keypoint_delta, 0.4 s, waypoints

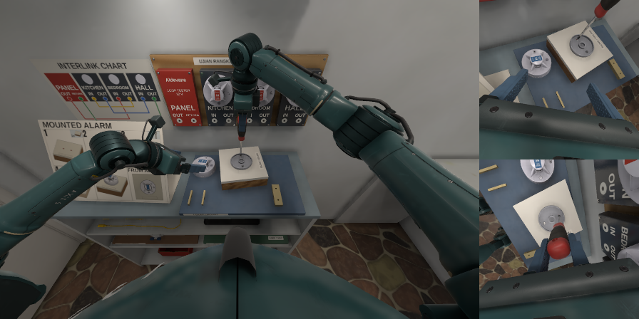R 9 289 458, -2 99 16, 6 -16 99, 32. L -159 357 351, 42 71 57, 81 -2 -58, 105. Base. Head -1 45. Camera 1350, 0 71 71, 100 0 0

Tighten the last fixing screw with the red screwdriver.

R501496502515494538481506462 L499499499500500500501499501 B500500500
